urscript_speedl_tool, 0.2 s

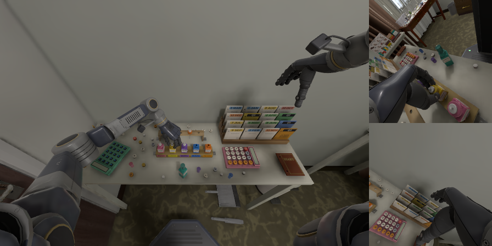R 342 261 370, 0 100 0, 0 0 100, 96, tips 15 -12 123, 21 106 124, 4 106 125, -13 107 122, -28 104 102. L -64 600 388, 0 100 0, -88 1 48, 17, tips 21 -30 124, 24 -64 126, 6 -61 125, -10 -43 56, -22 -42 51. Base. Head 0 48. Camera 695, 0 75 67, 100 0 0

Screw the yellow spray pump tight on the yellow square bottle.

speedl(in_tool([-0.002, 0.001, 0.001, 0.00, 0.00, 0.00]), a=5) # right
rq_move(0) # right
set_thumb([0.000, 0.000, 0.000]) # right
set_index([0.000, 0.000, 0.000]) # right
set_middle([0.000, 0.000, 0.000]) # right
set_ring([0.000, 0.000, 0.000]) # right
set_little([0.000, 0.000, 0.000]) # right
speedl(in_tool([-0.001, 0.002, -0.002, 0.01, 0.01, 1.80]), a=5) # left
rq_move(250) # left
set_thumb([-0.013, -0.001, -0.001]) # left
set_index([0.000, 0.000, 0.000]) # left
set_middle([0.000, -0.007, 0.003]) # left
set_ring([0.000, 0.000, 0.000]) # left
set_little([0.000, 0.000, 0.000]) # left
set_base([0.000, 0.000, 0.00])
set_head([0.00, 0.00])
